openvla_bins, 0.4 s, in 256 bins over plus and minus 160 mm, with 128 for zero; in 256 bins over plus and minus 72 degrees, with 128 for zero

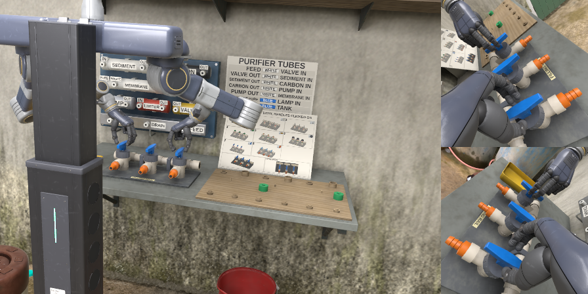R -167 6 1671, -7 96 26, -98 -12 18, 36, tips 15 21 124, 24 72 126, 6 72 125, -10 40 66, -21 39 59. L -411 -22 1716, -7 96 26, -98 -11 18, 36, tips 15 -21 124, 24 -73 126, 6 -72 126, -10 -40 66, -21 -39 59. Base. Camera 582, 7 -96 -26

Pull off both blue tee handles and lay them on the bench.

127 136 130 128 128 128 95 128 128 128 128 128 128 128 128 128 128 128 128 128 128 128 128 136 130 128 128 128 97 128 128 128 128 128 128 128 128 128 128 128 128 128 128 128 128 128 128
